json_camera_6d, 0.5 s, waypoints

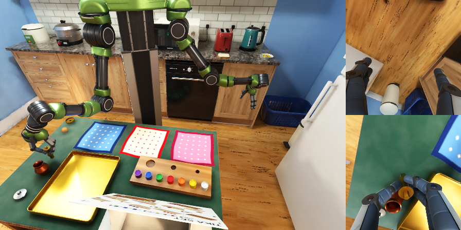R -615 177 829, 0 77 63, 93 -23 28, 5, tips 0 -12 145, 12 9 146, -12 11 148. L 582 -102 1329, 0 77 63, -32 -60 73, 126, tips 0 75 145, 12 -74 147, -12 -74 147. Base. Camera 1534, 0 -78 -63
{"right": {"position": [-0.615, 0.177, 0.829], "rotation": [-0.363, -0.588, 0.722, 0.932, -0.232, 0.280], "gripper": 0.005, "thumb": [0.000, -0.012, 0.145], "index": [0.012, 0.009, 0.146], "middle": [-0.012, 0.011, 0.148]}, "left": {"position": [0.582, -0.102, 1.329], "rotation": [-0.947, 0.203, -0.248, -0.320, -0.599, 0.734], "gripper": 0.126, "thumb": [0.000, 0.075, 0.145], "index": [0.012, -0.074, 0.147], "middle": [-0.012, -0.074, 0.147]}, "base": [0.000, 0.000, 0.000]}

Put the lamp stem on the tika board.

{"right": {"position": [-0.556, 0.146, 0.811], "rotation": [-0.445, -0.566, 0.694, 0.896, -0.282, 0.344], "gripper": 0.000, "thumb": [0.000, 0.000, 0.140], "index": [0.012, 0.001, 0.143], "middle": [-0.012, -0.002, 0.142]}, "left": {"position": [0.582, -0.102, 1.329], "rotation": [-0.947, 0.203, -0.248, -0.320, -0.598, 0.735], "gripper": 0.126, "thumb": [0.000, 0.075, 0.145], "index": [0.012, -0.074, 0.147], "middle": [-0.012, -0.074, 0.147]}, "base": [0.000, 0.000, 0.000]}
